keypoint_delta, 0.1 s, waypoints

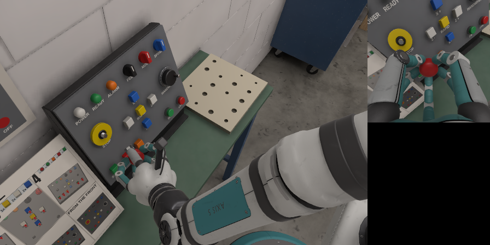R -89 639 327, -43 46 77, 44 86 -27, 32, tips 0 -24 146, 22 -7 146, 14 19 146, -15 20 146, -23 -8 146. Base. Camera 831, 3 83 56, 100 -4 0

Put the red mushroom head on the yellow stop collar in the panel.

R502493508475502479470476501t500510495i487504493m491489493r506488494l515506492 B500500500
